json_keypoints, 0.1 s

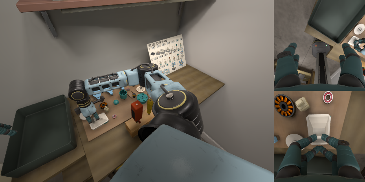R 453 -236 868, 0 0 -100, -90 44 0, 7, tips 18 -12 129, 19 11 130, -19 4 130, -19 -4 130. L 510 47 1081, 0 0 -100, 0 -100 0, 112, tips 19 66 131, 19 -66 131, -19 -66 131, -19 66 131. Base. Head -62 45. Camera 92 -73 1399, 33 -62 -71, -88 -47 0
{"right": {"points": [453.2, -236.5, 987.7, 465.1, -242.1, 867.7, 441.2, -230.4, 867.7], "thumb": [18.1, -11.6, 129.5], "index": [18.6, 11.2, 130.3], "middle": [-18.6, 4.4, 130.0], "ring": [-18.6, -4.4, 130.1]}, "left": {"points": [509.8, 46.7, 1200.8, 509.6, -19.0, 1080.7, 509.6, 112.7, 1080.9], "thumb": [18.6, 66.1, 131.0], "index": [18.6, -66.1, 131.0], "middle": [-18.6, -66.1, 131.0], "ring": [-18.6, 66.1, 131.0]}, "base": [0.0, 0.0, 0.000], "head": [-1.081, 0.784]}

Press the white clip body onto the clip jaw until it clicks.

{"right": {"points": [452.1, -237.4, 1002.5, 461.2, -242.1, 882.5, 443.4, -233.0, 882.5], "thumb": [18.2, 19.3, 108.6], "index": [18.6, -33.3, 90.8], "middle": [-18.6, -36.0, 89.5], "ring": [-18.6, 36.6, 89.6]}, "left": {"points": [509.7, 46.7, 1200.7, 509.6, -18.9, 1080.6, 509.6, 112.8, 1080.9]}, "base": [-0.3, -0.1, 0.000]}
